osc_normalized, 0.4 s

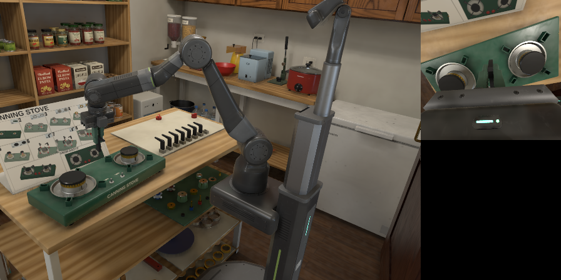R 528 390 185, 14 -2 -99, -11 -99 0, 9. Base. Camera -493 1019 732, 55 -72 -42, -78 -63 7

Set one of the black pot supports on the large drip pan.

[-0.014, 0.599, 0.005, -0.002, -0.008, 0.687, 0.99, 0.000, 0.000, 0.000]
